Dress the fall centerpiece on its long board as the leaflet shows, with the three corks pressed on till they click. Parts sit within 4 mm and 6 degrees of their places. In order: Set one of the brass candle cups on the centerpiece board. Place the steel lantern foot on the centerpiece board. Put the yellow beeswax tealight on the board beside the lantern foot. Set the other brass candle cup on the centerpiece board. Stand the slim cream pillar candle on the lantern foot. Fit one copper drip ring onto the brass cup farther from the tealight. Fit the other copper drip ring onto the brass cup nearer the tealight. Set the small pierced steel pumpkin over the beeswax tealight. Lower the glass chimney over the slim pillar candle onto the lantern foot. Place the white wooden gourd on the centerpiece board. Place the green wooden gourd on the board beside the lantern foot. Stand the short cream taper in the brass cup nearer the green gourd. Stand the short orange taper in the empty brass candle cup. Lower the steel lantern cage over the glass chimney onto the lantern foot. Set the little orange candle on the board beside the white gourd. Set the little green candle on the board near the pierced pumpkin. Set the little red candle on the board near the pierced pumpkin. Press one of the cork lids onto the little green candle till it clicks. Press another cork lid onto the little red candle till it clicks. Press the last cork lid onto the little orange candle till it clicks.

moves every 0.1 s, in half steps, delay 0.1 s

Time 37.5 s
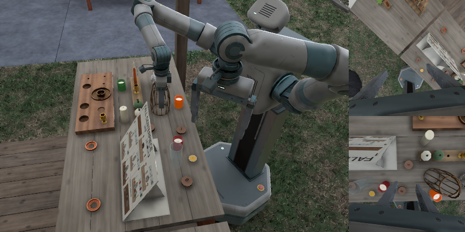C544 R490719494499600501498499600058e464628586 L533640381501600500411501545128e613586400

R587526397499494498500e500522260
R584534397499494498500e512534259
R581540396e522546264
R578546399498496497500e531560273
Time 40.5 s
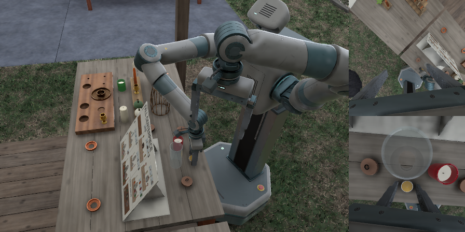C544 R527764446500600500489500599053e473651510 L533640381501600500411501545128e613586400

R498496504500500500490
R498482504500500500490
R496458505500500500490e528526453
R490426514e521502468
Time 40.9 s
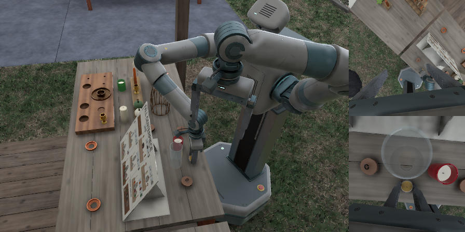C544 R527764446500600500489500599036e473650510 L533640381501600500411501545128e613586400

R478398528e510480490
R463386548
R447388564
R434402580
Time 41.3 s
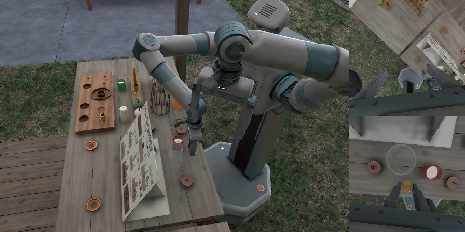C544 R524750450499600499489501599036e471640517 L534640381501600500411501545128e613586400

R424416590
R416430596e476504556
R411440599e477510558
R405450601e478516559
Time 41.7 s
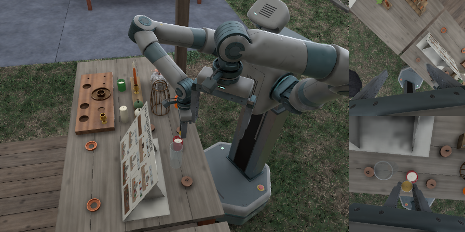C544 R513735464500600499489501599036e465631539 L533640381501600500411501545128e613586400

R402460603e480526558
R398472601e482532554
R395480601e484538550
R391488596e485540545
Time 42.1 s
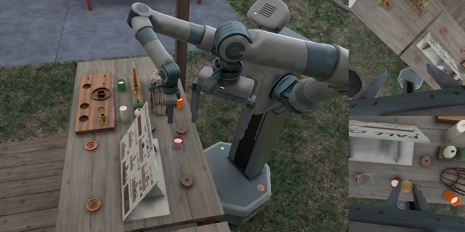C544 R497728480500600499489501599036e461630565 L533640381501600500411501545128e613586400

R387492594e488542535
R382494590e490542527
R379496585e490540517
R375500580e489538505
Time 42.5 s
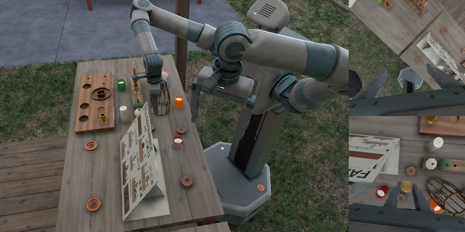C544 R478727495500600499489501599036e462635587 L533640381501600500411501545128e613586400

R375504576e487538492
R373508573e485538482
R371512566e482536471
R367514562e478534454
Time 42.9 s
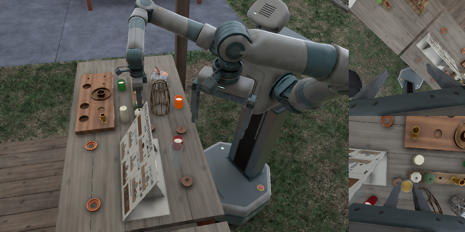C544 R458729508501600499489501599036e464640601 L533640381501600500411501545128e613586400

R367520557e474532442
R366524553501500502500
R368530549
R369538546
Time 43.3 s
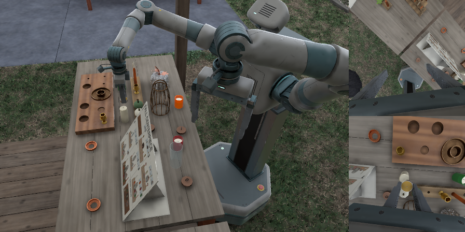C544 R435732517501600500489500599036e464645605 L533640381501600500411501545128e613586400

R369546540
R379554536
R391564530
R414566524e468552398
